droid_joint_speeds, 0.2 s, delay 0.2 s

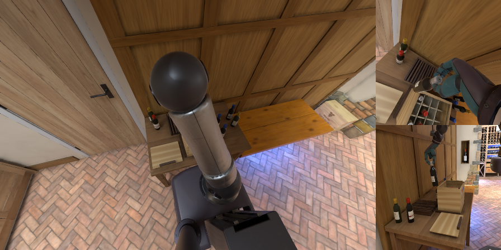R joints -37 28 -36 106 22 22 -6, 556 67 408, -12 -2 -99, 99 -7 -12, 15, tips 15 33 123, 24 63 125, 5 62 125, -10 43 56, -22 42 51. Torso joints 878. Base. Camera 11 136 991, 53 -15 -84, -26 -97 0

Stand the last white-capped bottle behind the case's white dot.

[-0.20, -0.23, -0.29, 0.43, -0.25, -0.13, 0.22, 1.00, 0.000, 0.000, 0.000, 0.000, 0.000, 0.000, 0.000, 0.000, 0.000, 0.000, 0.000, 0.000, 0.000, 0.000, 0.000, -0.001, 0.000, 0.000, 0.00]
